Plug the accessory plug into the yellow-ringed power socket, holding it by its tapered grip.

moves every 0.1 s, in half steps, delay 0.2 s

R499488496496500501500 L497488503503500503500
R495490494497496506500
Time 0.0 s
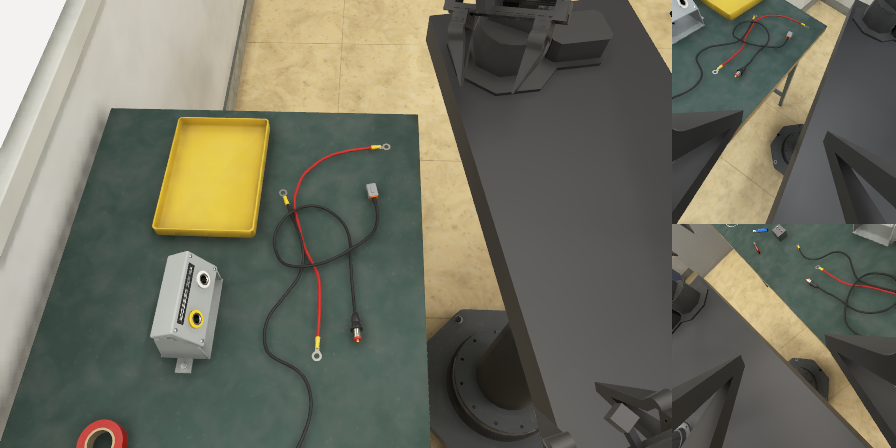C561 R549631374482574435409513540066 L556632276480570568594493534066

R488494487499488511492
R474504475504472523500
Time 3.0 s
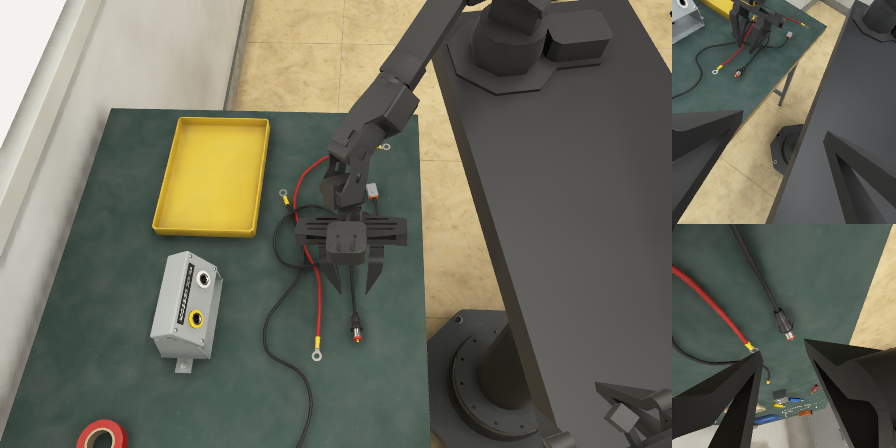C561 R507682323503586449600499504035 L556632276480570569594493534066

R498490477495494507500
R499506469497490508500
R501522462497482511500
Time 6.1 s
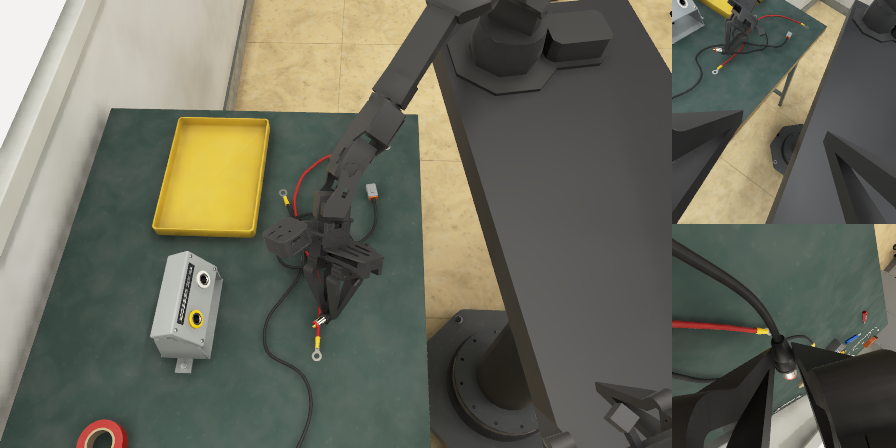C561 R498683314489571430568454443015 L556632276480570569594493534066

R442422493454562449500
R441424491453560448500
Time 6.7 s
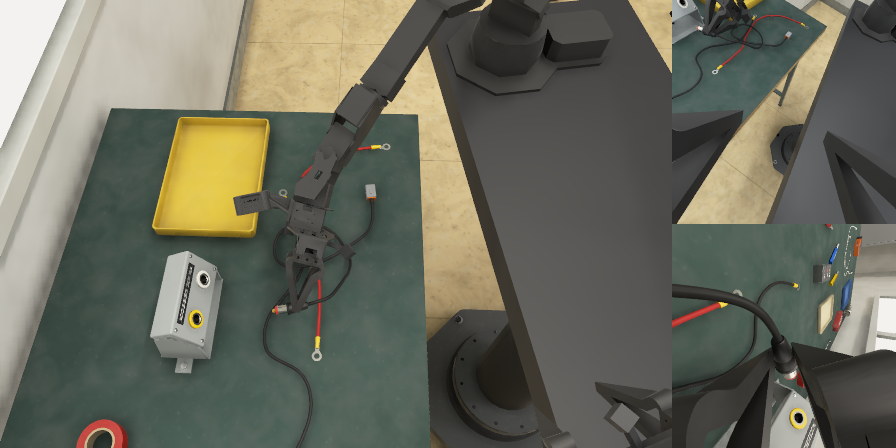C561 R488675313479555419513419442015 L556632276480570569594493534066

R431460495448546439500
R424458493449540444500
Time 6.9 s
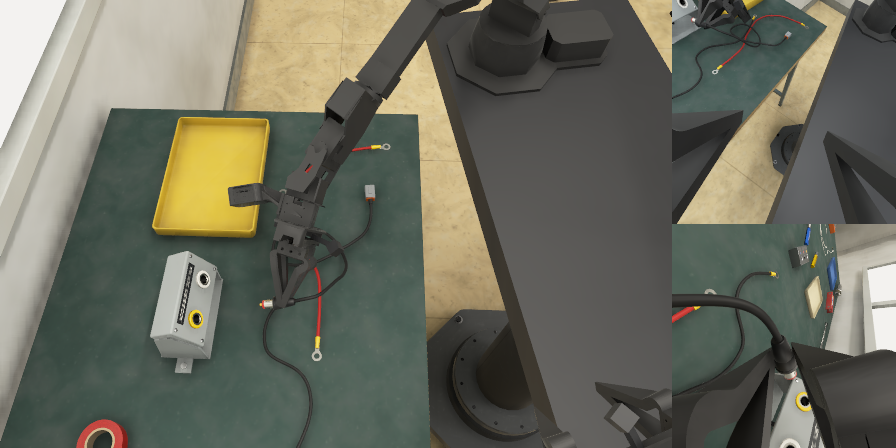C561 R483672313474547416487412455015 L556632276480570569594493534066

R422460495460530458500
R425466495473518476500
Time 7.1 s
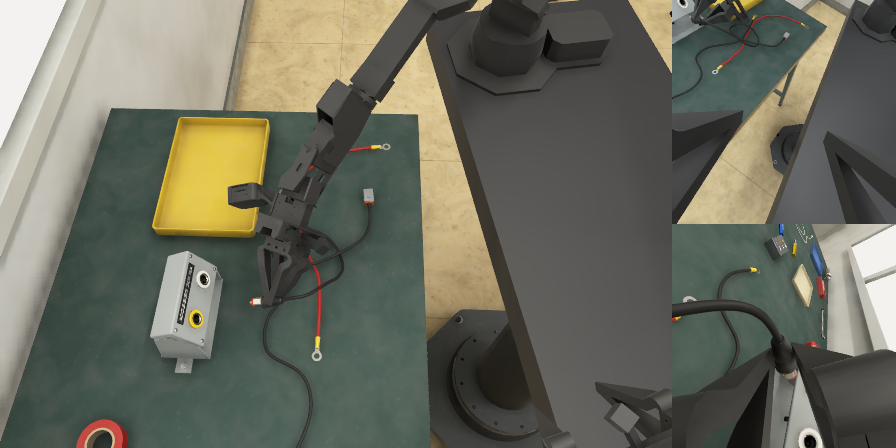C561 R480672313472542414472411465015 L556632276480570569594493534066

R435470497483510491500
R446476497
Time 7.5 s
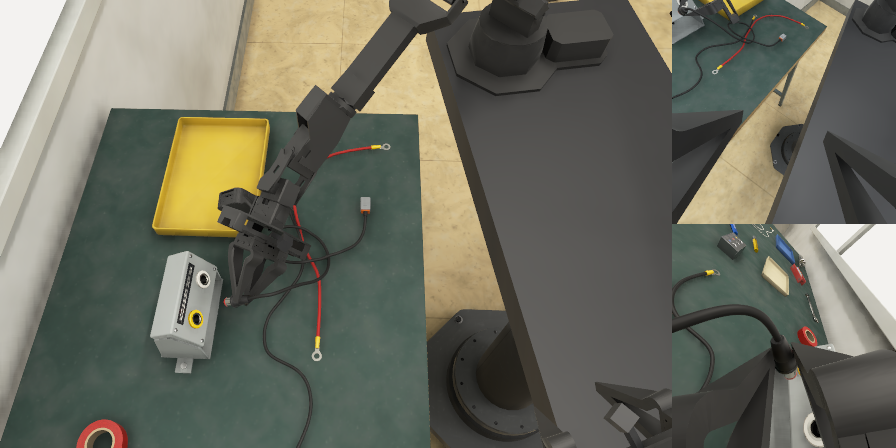C561 R468672313467535412450415485015 L556632276480570569594493534066

hold
hold
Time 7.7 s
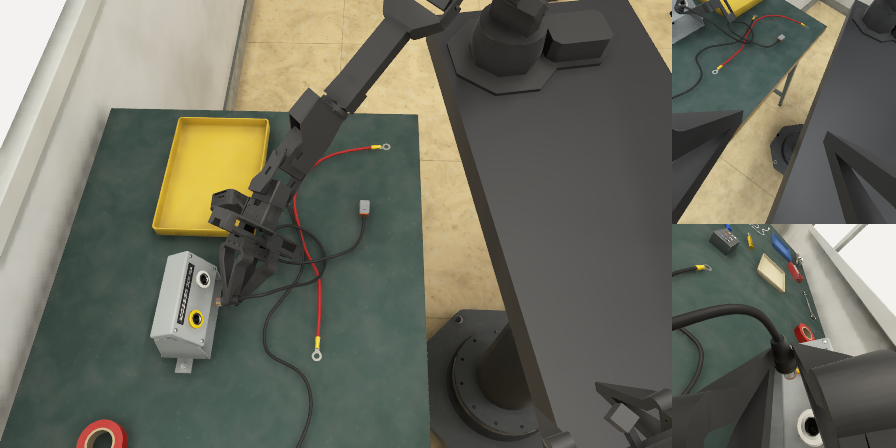C561 R467673313467534412450415486015 L556632276480570569594493534066

hold
hold
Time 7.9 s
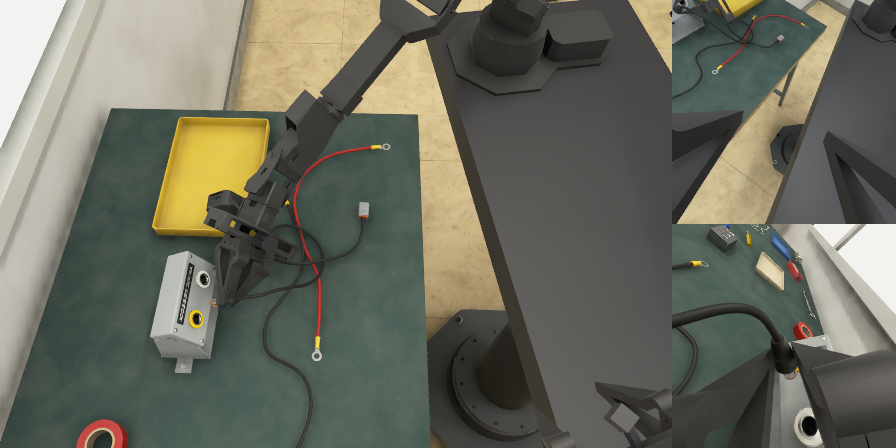C561 R465673313467534412450415485015 L556632276480570569594493534066

hold
hold
R494464484494498505500
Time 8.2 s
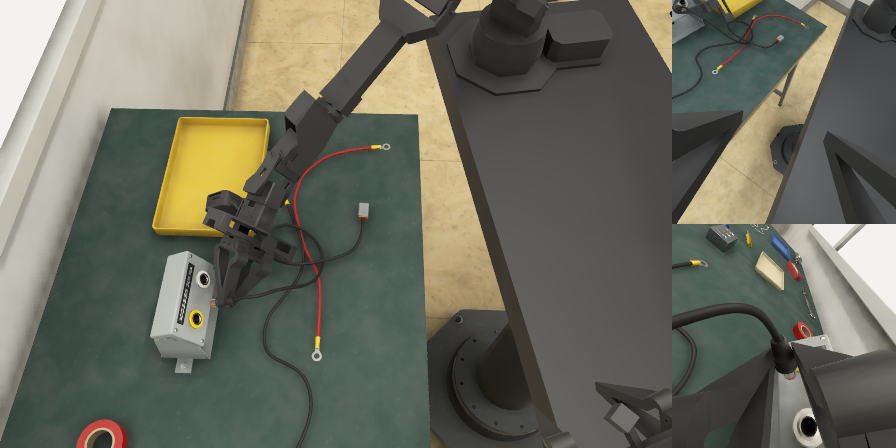C561 R465673313467534412450415485015 L556632276480570569594493534066

R499462474495496507500
R499462469495492512500
R496462469495488515500
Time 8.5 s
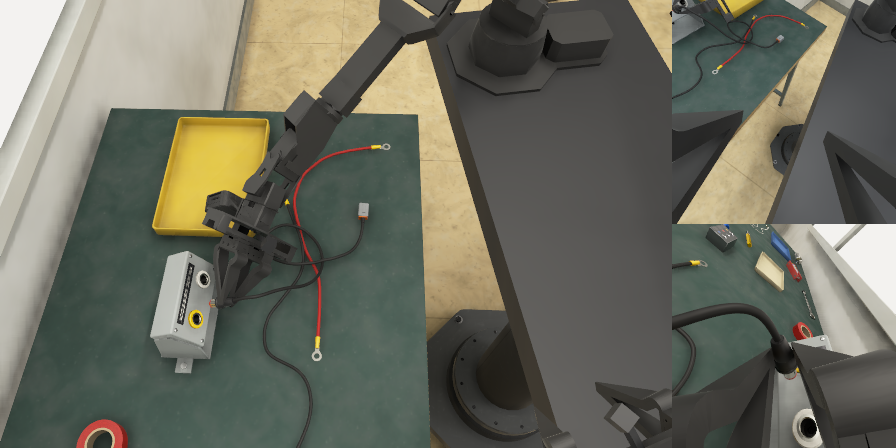C561 R465673312468534412450415485015 L556632276480570569594493534066

R490464471496488517500
R484464477
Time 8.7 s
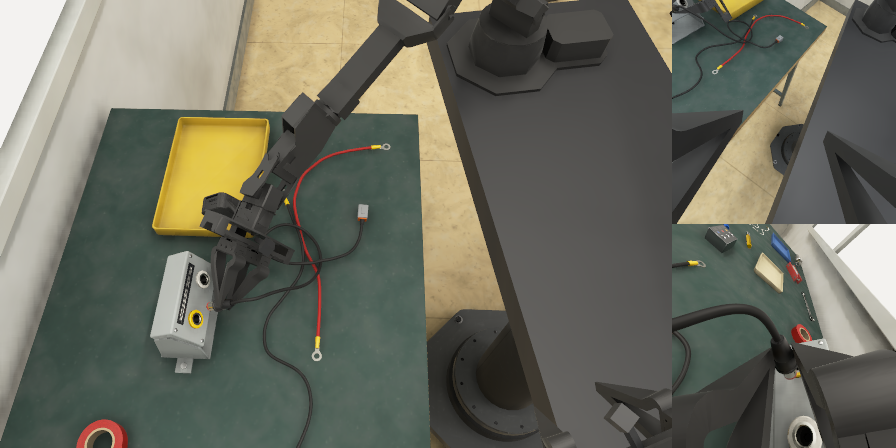C561 R464673311468534411452414484015 L556632276480570569594493534066

R480466483497496511500
R478466490
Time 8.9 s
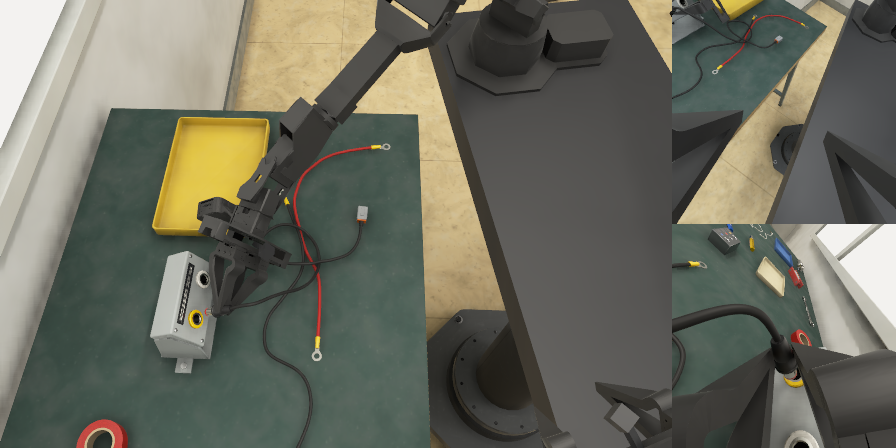C561 R464673309470533410455412482015 L556632276480570569594493534066

hold
R485466498
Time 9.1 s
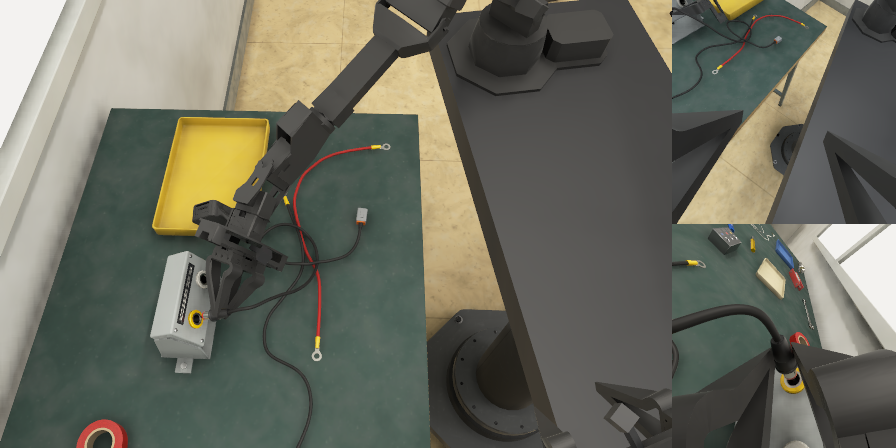C561 R463673308471533410457412481015 L556632276480570569594493534066

hold
hold
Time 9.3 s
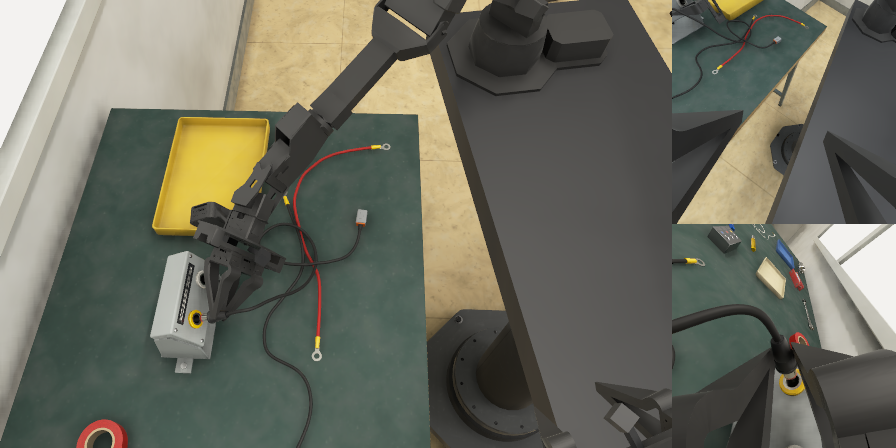C561 R463673307471533410458411481015 L556632276480570569594493534066

hold
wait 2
R482468500
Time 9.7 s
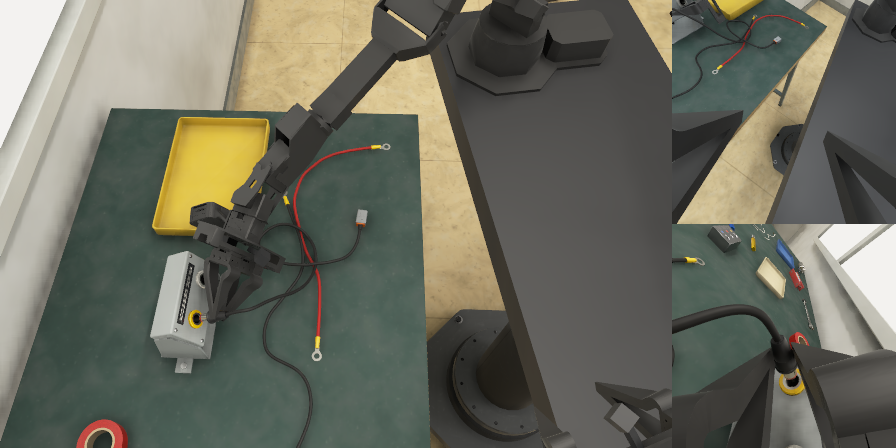C561 R463673307471533410458411481015 L556632276480570569594493534066

R476474500
R472476501
R472474501
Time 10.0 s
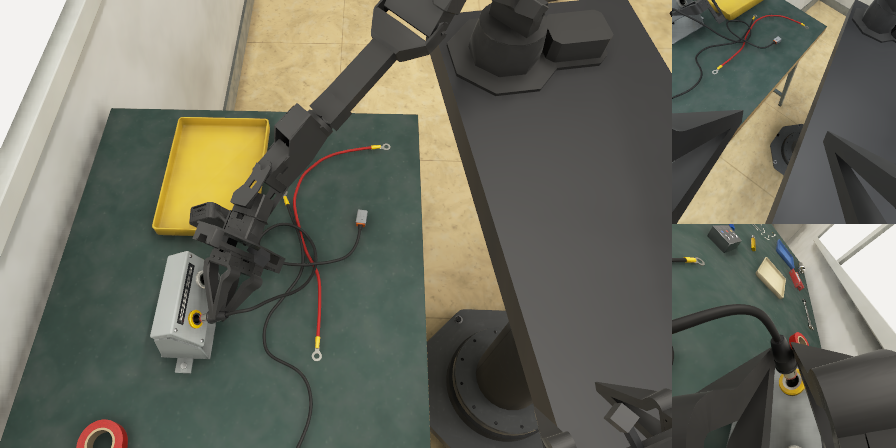C561 R463673307471533410458411481015 L556632276480570569594493534066

hold
R482466500
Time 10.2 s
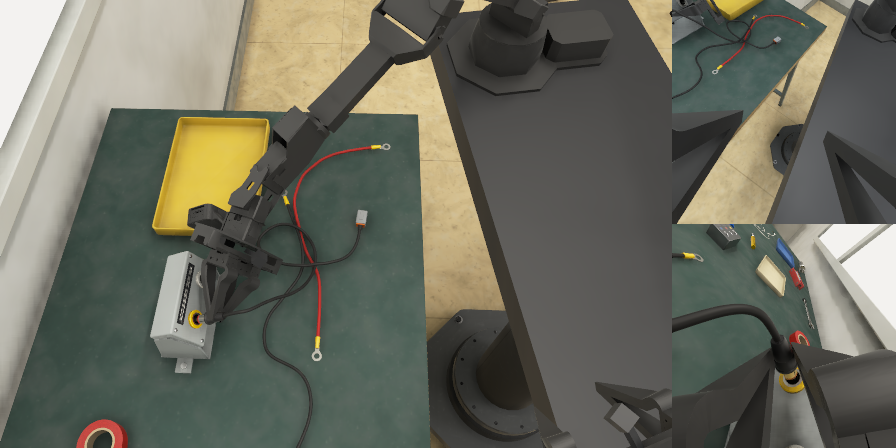C561 R461675308471533410458411481015 L556632276480570569594493534066

hold
R486464499
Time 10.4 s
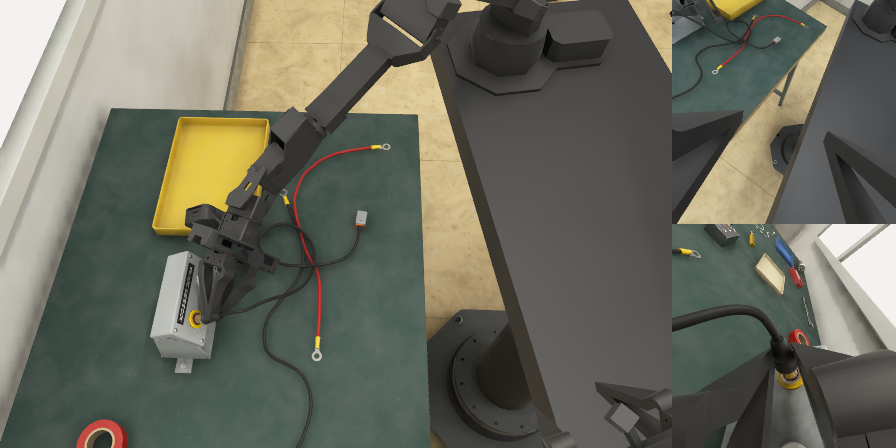C561 R460675308471533410458411481015 L556632276480570569594493534066

hold
hold
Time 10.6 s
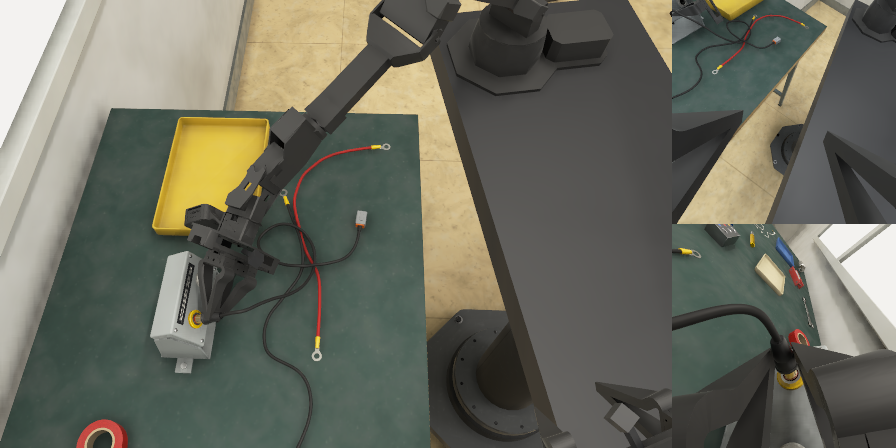C561 R460675308471533410458411481015 L556632276480570569594493534066

R439498549500512500500
R394530595504524496500
R364550627506532495500
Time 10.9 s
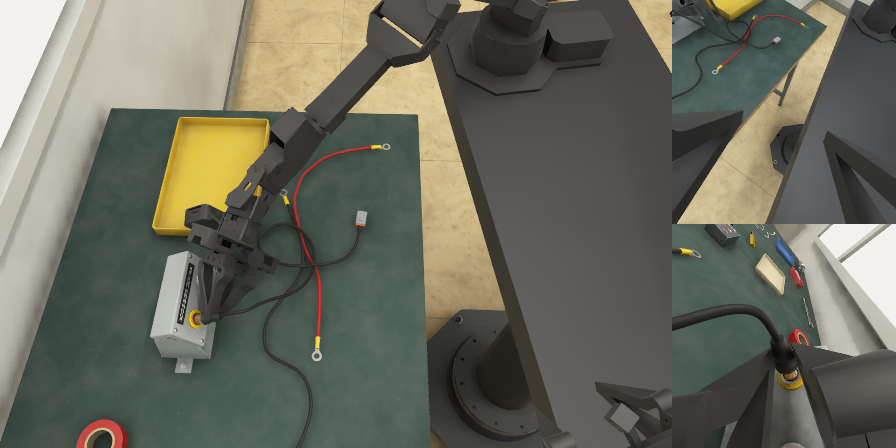C561 R460675308471533410458411481015 L556632276480570569594493534066

R340564655507538493500
R319578682512544492500
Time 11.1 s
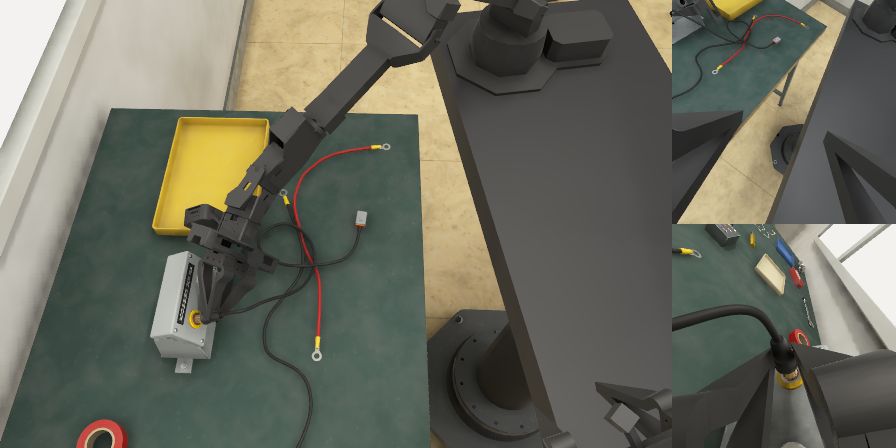C561 R460675308471533410457412481015 L556632276480570569594493534066

R299594710513548491500
R278612740516554491500
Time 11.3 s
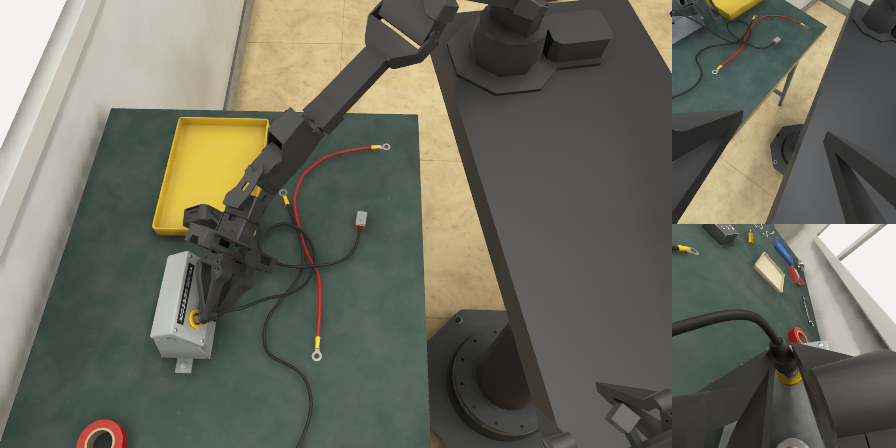C561 R459676308471533410457412481015 L556632276480570569594493534066

R264626761518558490500
R496456496494500505500
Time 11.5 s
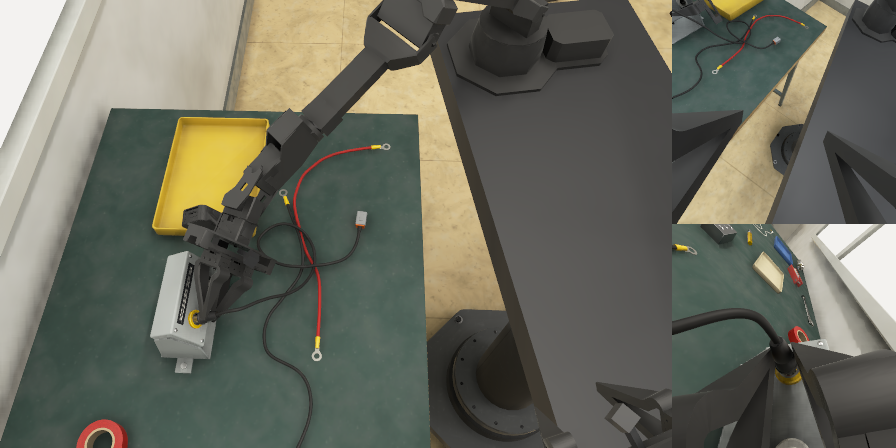C561 R459676308471533410456412482015 L556632276480570569594493534066

R497456497
hold
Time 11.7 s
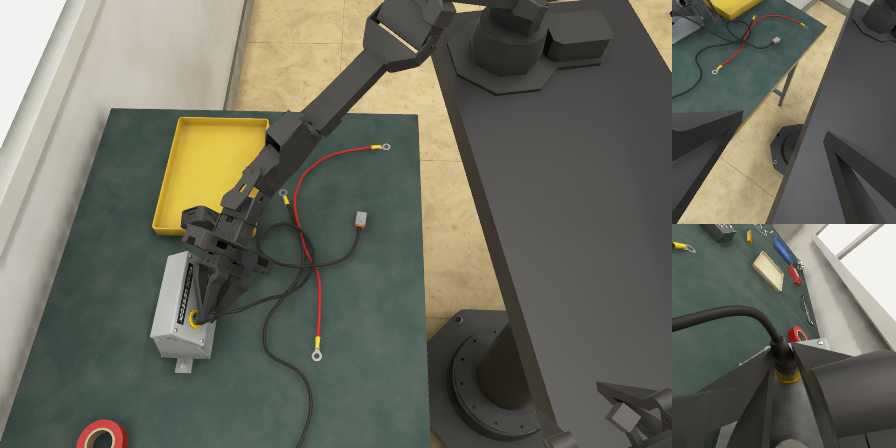C561 R458676308471533410456412482015 L556632276480570569594493534066

R497456494 L497488503
hold
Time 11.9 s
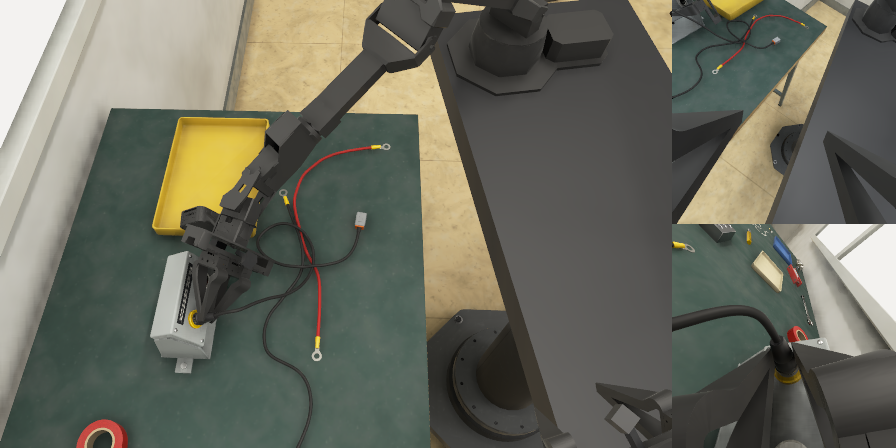C561 R458676308471532410456412483015 L556632276480570569594493534066

R460480536500508503500
R391522609506526497500
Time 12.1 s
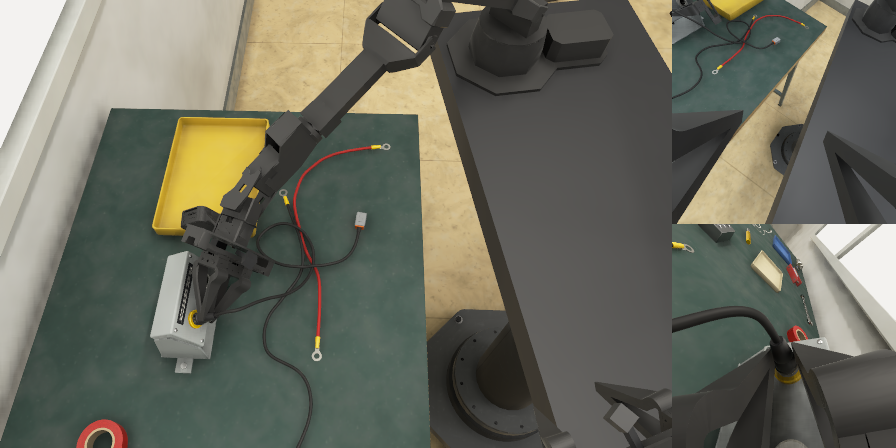C561 R458676308470533410456412483015 L556632276480570569594493534066

R329564684510542493500
R274604757515558489500
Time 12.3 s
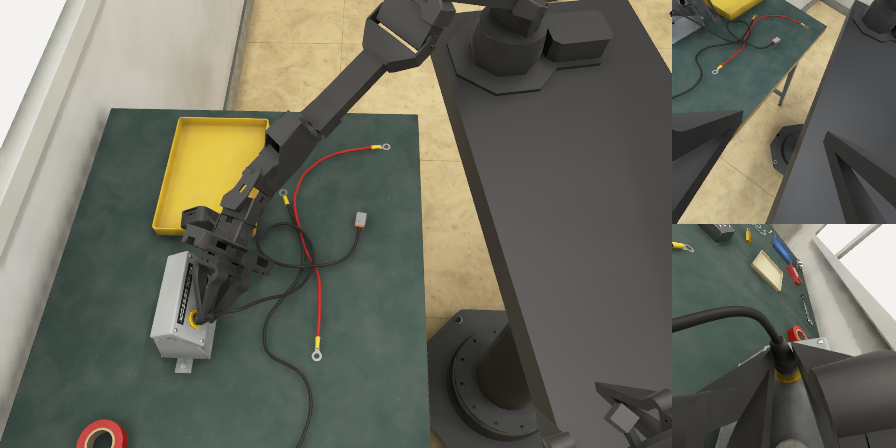C561 R458676308470533410456412482015 L556632276480570569594493534066

R248624794518566487500
R239630805518568487500
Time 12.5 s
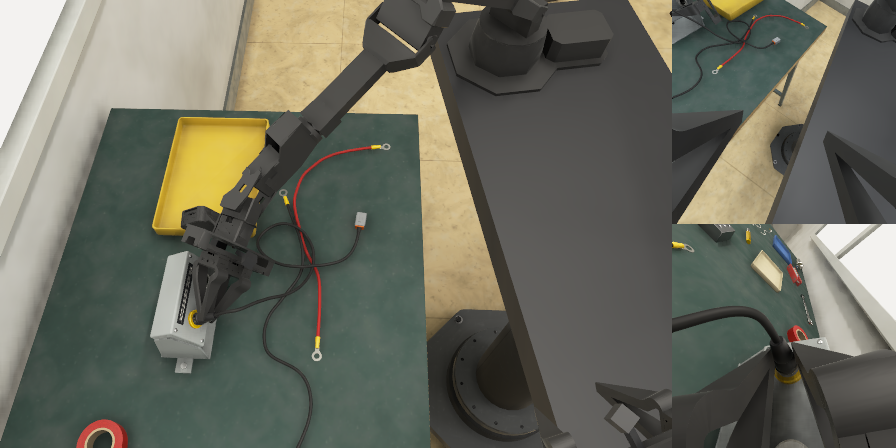C561 R458676308470533410456412482015 L556632276480570569594493534066

R496456496494500505500
R496456496
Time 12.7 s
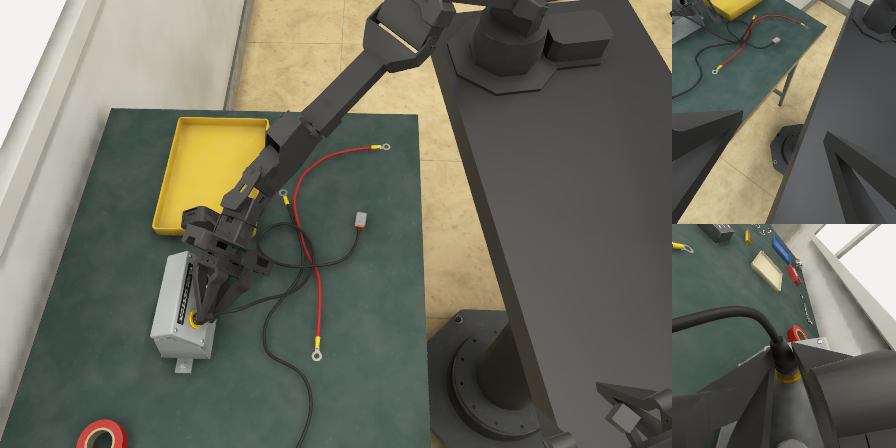C561 R458676308470533410456412483015 L556632276480570569594493534066

hold
L497488503
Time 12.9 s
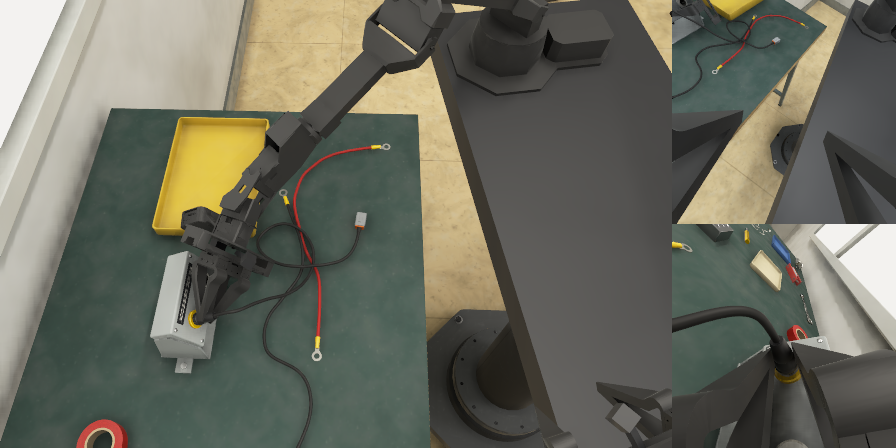C561 R458676308470532410456412484015 L556632276480570569594493534066

hold
R497458497
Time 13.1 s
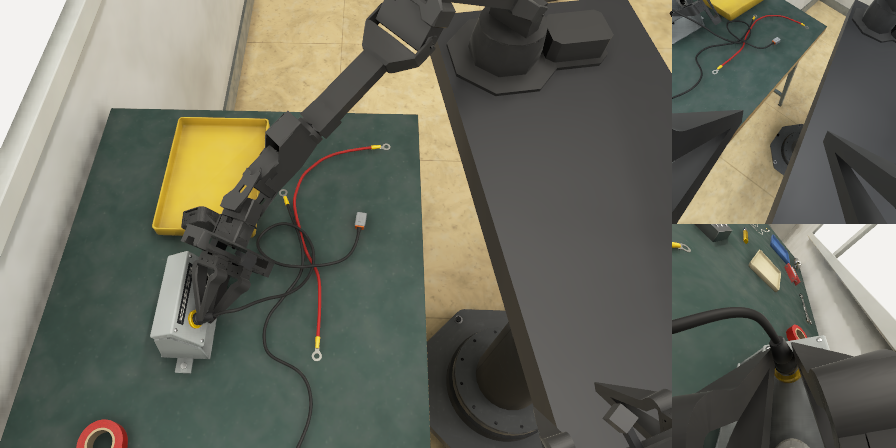C561 R458676308469532410455412484015 L556632276480570569594493534066

R442488552501512501500
R367532633507530496500
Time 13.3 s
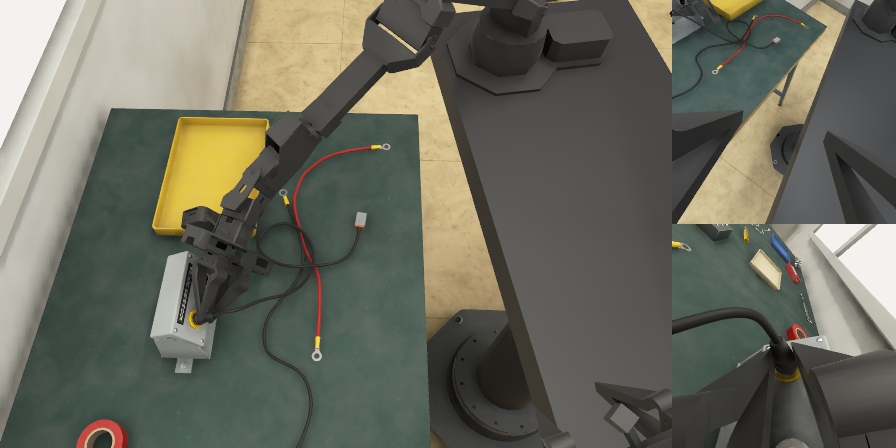C561 R458676308469532410455412484015 L556632276480570569594493534066

R299578725513550491500
R237624815518568487500
R215644851521576484500
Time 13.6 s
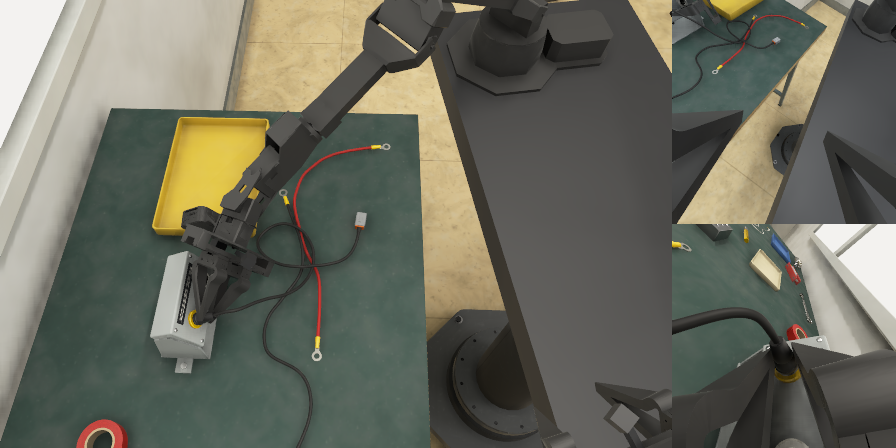C561 R458676308470533411455412483015 L556632276480570569594493534066

R209648859
R496456496494500505500
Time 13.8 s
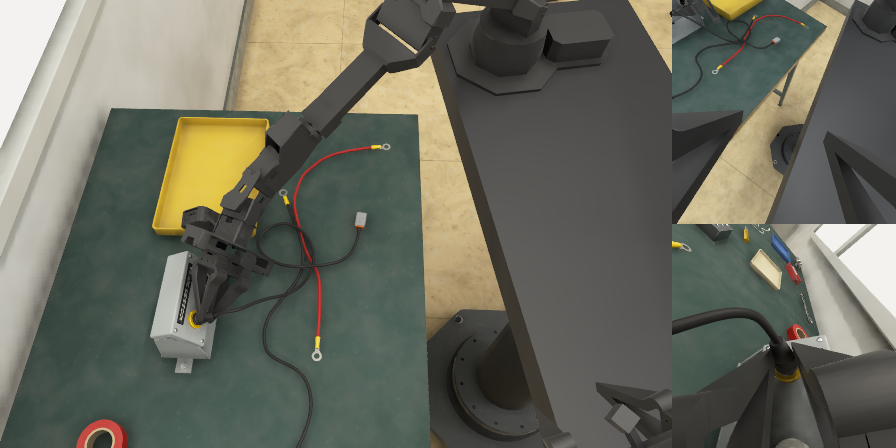C561 R458676308470533411455412483015 L556632276480570569594493534066

hold
hold
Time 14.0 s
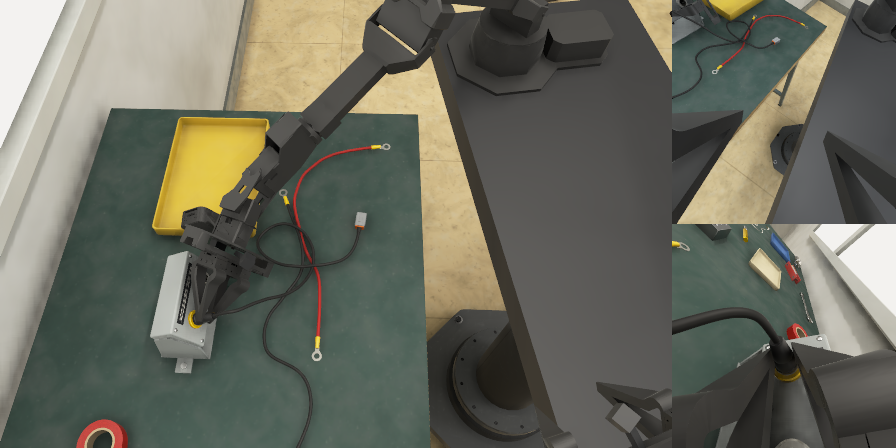C561 R457677308469533411454413483015 L556632276480570569594493534066

L497488503
hold
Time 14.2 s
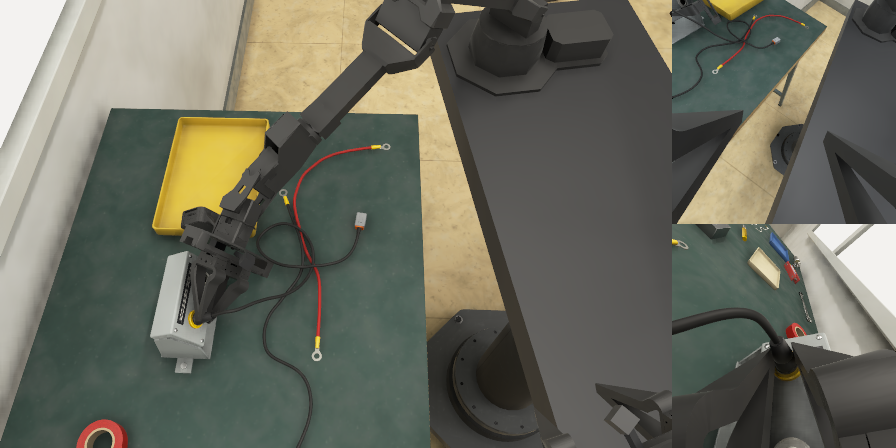C561 R457676308469532410455412485015 L556632277480570569594493534066

R505452488 L497488503
R526440472494492508500
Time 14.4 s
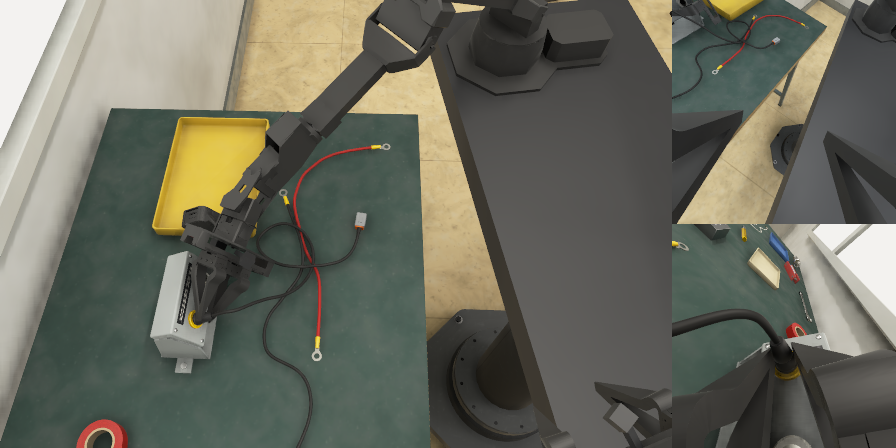C561 R457676308469532411454412484015 L556632276480570569594493534066

R539434460493490507500
R523442471493492507500 L497488503
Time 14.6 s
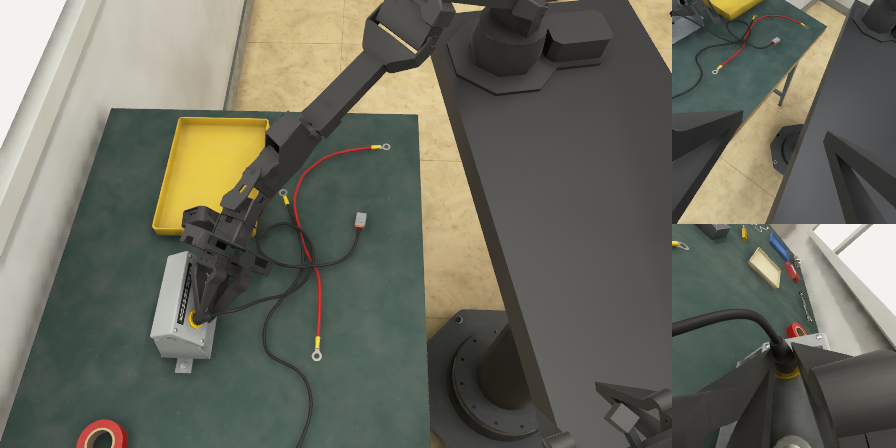C561 R457677308469533411454412484015 L556632276480570569594493534066

R505452488494496505500
R502454490494498505500
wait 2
R502454490494498505531
hold
